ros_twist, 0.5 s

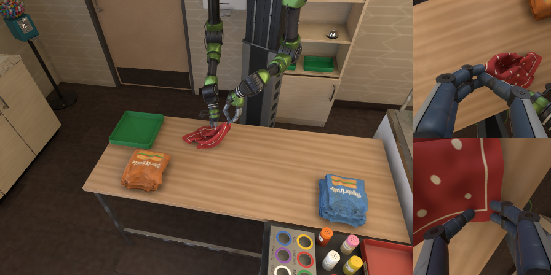R 363 -6 17, -1 -2 -100, -59 -81 3, 24, tips 0 -20 145, 12 20 147, -12 20 147. L 438 166 230, 42 1 -91, 3 -100 0, 0, tips 0 1 139, 12 -4 145, -12 0 143. Base. Camera 1240 780 1190, -49 -48 -73, -65 76 -6

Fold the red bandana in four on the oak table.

right_twist: {linear: {x: 0.005, y: 0.005, z: -0.002}, angular: {x: -0.01, y: 0.01, z: 0.00}}
right_gripper: {position: 0.000}
right_thumb: {thumb_x: 0.000, thumb_y: 0.051, thumb_z: -0.023}
right_index: {index_x: 0.000, index_y: -0.038, index_z: -0.016}
right_middle: {middle_x: 0.000, middle_y: -0.042, middle_z: -0.016}
left_twist: {linear: {x: 0.000, y: 0.000, z: 0.000}, angular: {x: 0.00, y: 0.00, z: 0.00}}
left_gripper: {position: 0.000}
left_thumb: {thumb_x: 0.000, thumb_y: 0.000, thumb_z: 0.000}
left_index: {index_x: 0.000, index_y: 0.000, index_z: 0.000}
left_middle: {middle_x: 0.000, middle_y: 0.000, middle_z: 0.000}
cmd_vel: {linear: {x: 0.000, y: 0.000}, angular: {z: 0.000}}
